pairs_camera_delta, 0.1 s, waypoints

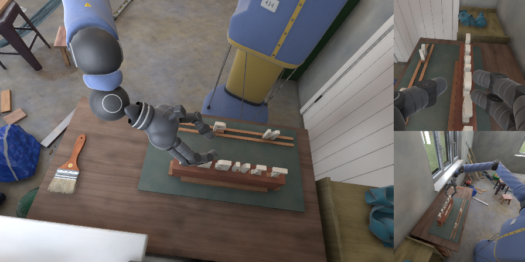R 28 36 556, 78 36 52, -10 88 -46, 34, tips 0 -29 176, 15 28 178, -15 28 178. Base. Camera 736, 8 -45 -89

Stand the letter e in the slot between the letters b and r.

position x=-8 y=-31 z=+0 rotation rx=+0.3 ry=-1.1 rz=-2.5 grip=-1 thumb thumb_x=+0 thumb_y=+0 thumb_z=+0 index index_x=+0 index_y=+0 index_z=+0 middle middle_x=+0 middle_y=+0 middle_z=+0 | base forward=+1 left=+0 turn_left=+0.0
